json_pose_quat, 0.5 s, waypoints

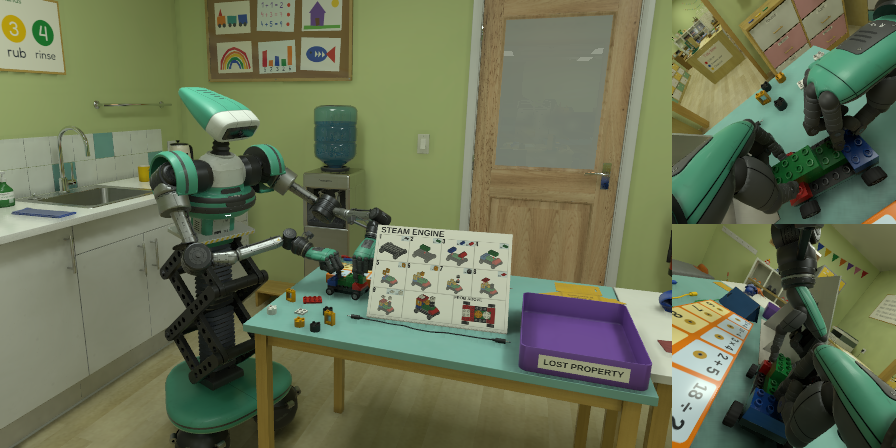R 505 150 61, 44 22 -87, 86 19 48, 0, tips 21 44 80, 18 45 123, 6 44 74, -10 40 66, -22 39 60. L 578 171 70, -8 -2 -100, -25 97 0, 13, tips 14 -26 124, 15 -66 125, 7 -43 64, -10 -41 57, -21 -41 52. Base. Camera 1620 -1143 655, -64 73 -23, 75 66 1
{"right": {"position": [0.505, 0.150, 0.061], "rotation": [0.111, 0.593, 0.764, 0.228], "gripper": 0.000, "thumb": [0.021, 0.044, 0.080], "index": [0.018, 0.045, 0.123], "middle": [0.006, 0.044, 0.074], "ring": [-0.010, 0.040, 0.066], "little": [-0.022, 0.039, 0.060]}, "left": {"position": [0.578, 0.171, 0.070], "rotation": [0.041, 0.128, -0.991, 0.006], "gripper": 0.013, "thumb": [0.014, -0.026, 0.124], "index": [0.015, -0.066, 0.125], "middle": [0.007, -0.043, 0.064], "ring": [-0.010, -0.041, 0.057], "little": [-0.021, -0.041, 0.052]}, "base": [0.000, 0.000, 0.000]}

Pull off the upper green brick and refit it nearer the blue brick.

{"right": {"position": [0.507, 0.148, 0.051], "rotation": [0.107, 0.595, 0.765, 0.221], "thumb": [0.021, 0.044, 0.081], "index": [0.016, 0.048, 0.125], "ring": [-0.009, 0.041, 0.066]}, "left": {"position": [0.578, 0.174, 0.070], "rotation": [0.035, 0.125, -0.989, 0.067], "gripper": 0.000, "thumb": [0.020, -0.066, 0.106], "index": [0.023, -0.028, 0.105], "middle": [0.007, -0.045, 0.063], "ring": [-0.011, -0.042, 0.056]}}
